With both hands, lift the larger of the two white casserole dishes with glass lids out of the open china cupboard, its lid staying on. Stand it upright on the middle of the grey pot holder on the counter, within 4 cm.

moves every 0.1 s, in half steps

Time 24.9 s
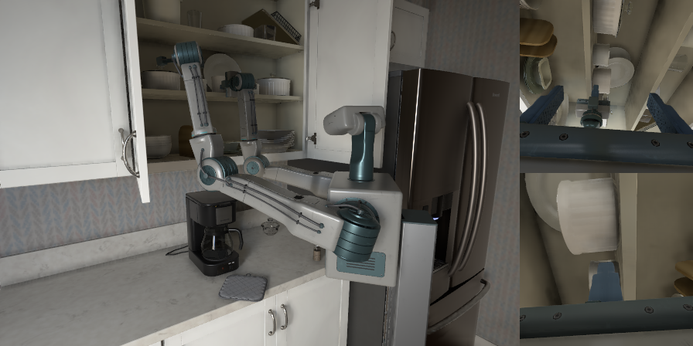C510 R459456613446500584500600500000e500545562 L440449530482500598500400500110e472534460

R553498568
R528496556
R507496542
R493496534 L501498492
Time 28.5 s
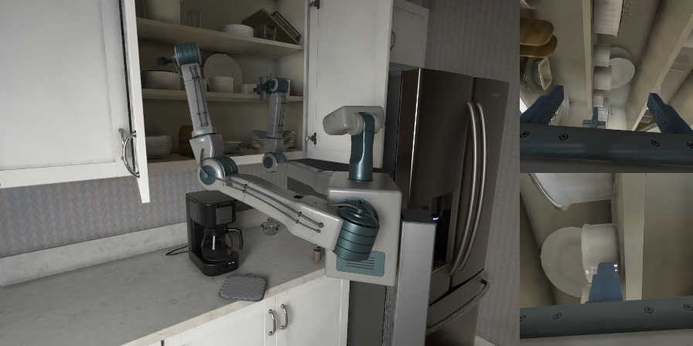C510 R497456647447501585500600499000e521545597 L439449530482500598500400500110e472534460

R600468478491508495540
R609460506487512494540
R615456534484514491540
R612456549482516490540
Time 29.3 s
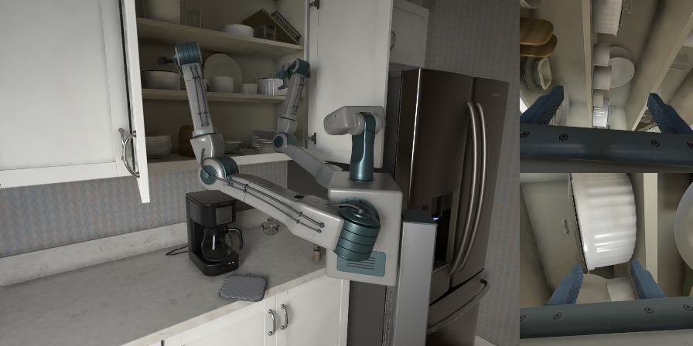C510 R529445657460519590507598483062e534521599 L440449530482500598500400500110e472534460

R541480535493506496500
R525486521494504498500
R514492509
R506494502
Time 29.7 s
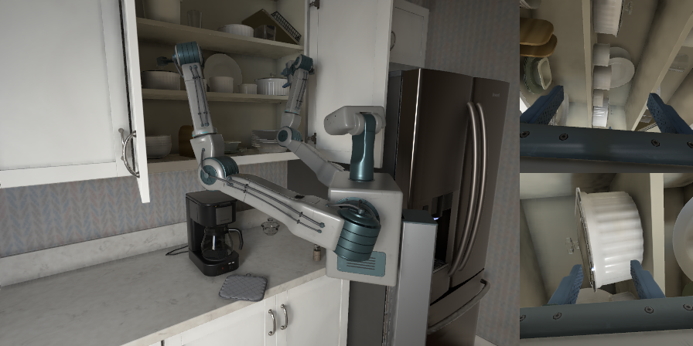C510 R535442663463523590509597479062e538516600 L440449530482500598500400500110e472534460

hold
hold
hold
hold
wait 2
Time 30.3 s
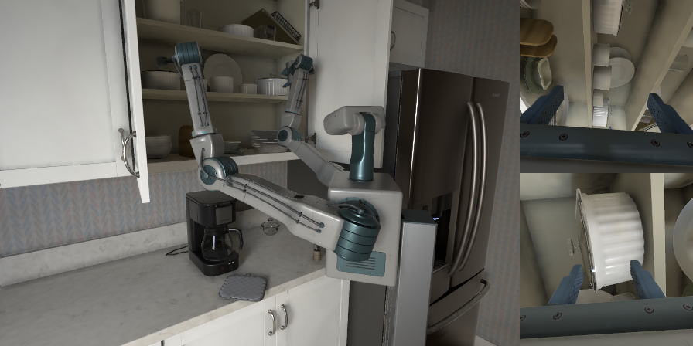C510 R535442663463523590508597479062e538516600 L440449530482500598500400500110e472534460

R501496492
R501496490
hold
hold
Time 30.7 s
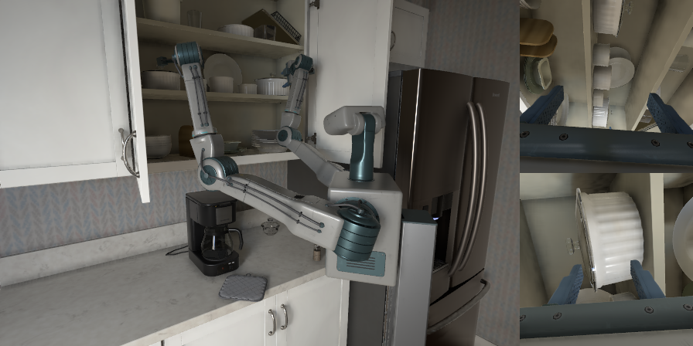C510 R535442662463523590508597479062e538516599 L439449530482500598500400500110e472534460

hold
hold
R501496498
R499496504
R493496515498500499500
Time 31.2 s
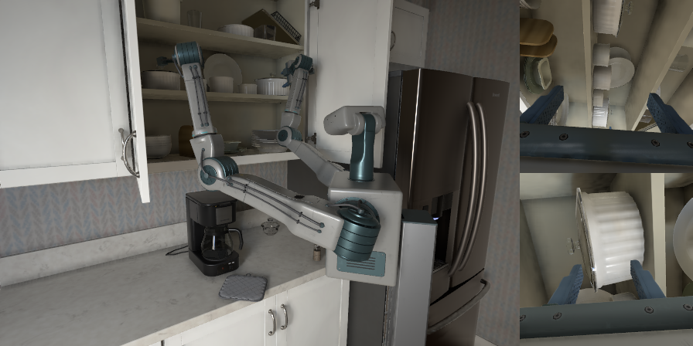C510 R534442663463523590508597479062e538516599 L440449530482500598500400500110e472534460

R489498526
R487498534496500499500
R486500535496500499500
R491502529
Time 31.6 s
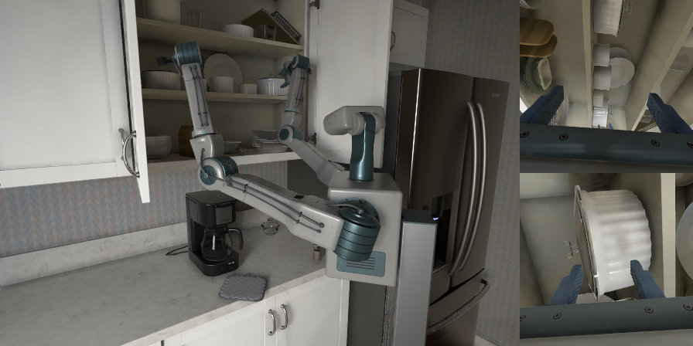C510 R532442669463525589509597476062e540515600 L439449530482500598500400500110e472534460

R494506519
R498508508
R500510500
hold
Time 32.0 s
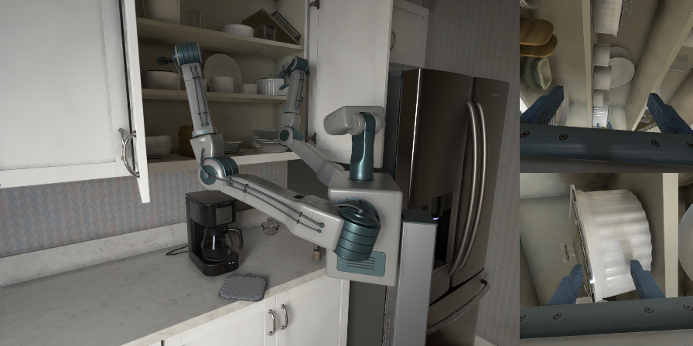C510 R531444671463526589509597476062e540516601 L440449530482500598500400500110e472534460

R502502494
R503500490
R504498487
R506498481
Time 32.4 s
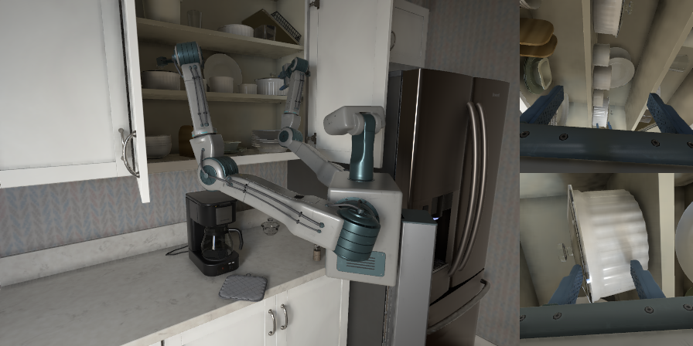C510 R531445671463526589509597476062e540517602 L439449530482500598500400500110e472534460

R509496473500502500500
R510496470
R509496465
R511496466
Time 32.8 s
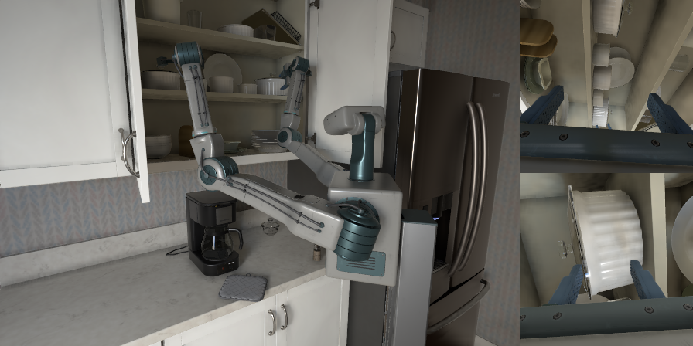C510 R532445666464526590509597476062e538518601 L439449530482500598500400500110e472534460

R511496466500502500500
R511496468
R511496468500502500500
R511496468
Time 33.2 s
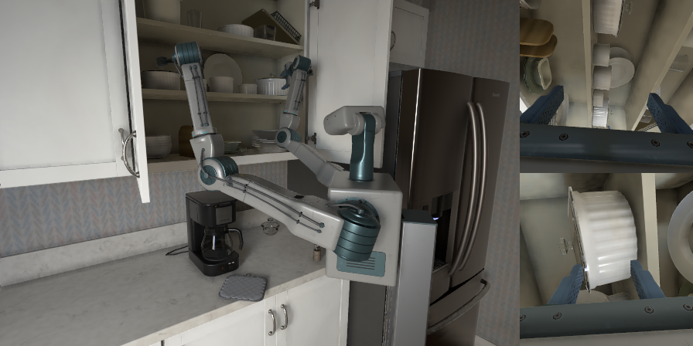C510 R533445662465526590509597476062e537518599 L439449530482500598500400500110e472534460

R511496466500502500500
R511494466
R511494468500502500500
R509492473
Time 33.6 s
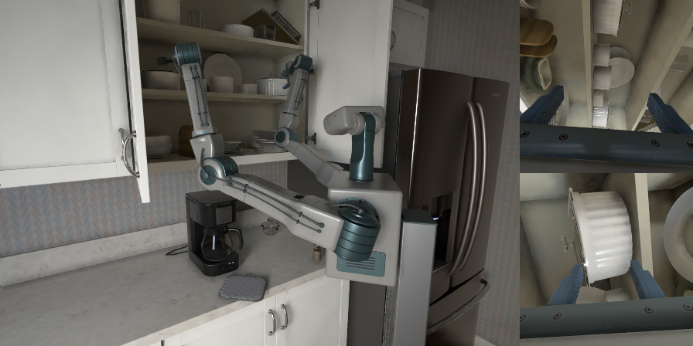C510 R535445657465526590509597476062e535517598 L439449530482500598500400500110e472534460

R506490481
R504488489
R502488492
R504490495
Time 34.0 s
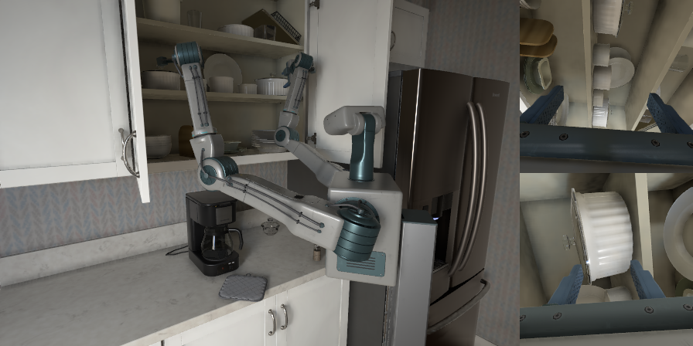C510 R535443656466526590509597476062e535516597 L440449530482500598500400500110e472534460

R503492497
hold
hold
R502496494
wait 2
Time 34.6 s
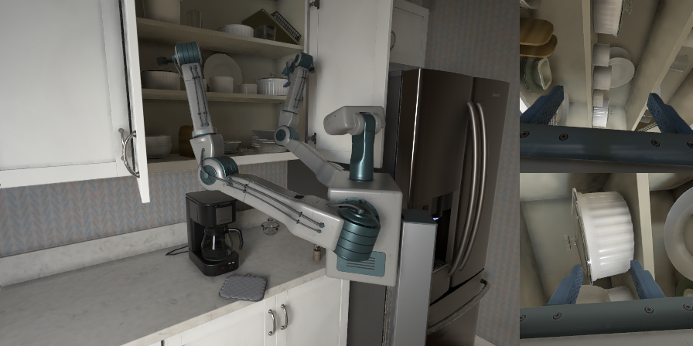C510 R535443656466526590509597476062e535515596 L439449530482500598500400500110e472534460

R499496502498502499528
R496496511494502498500
R489494528489504494500
R484494541485504493500
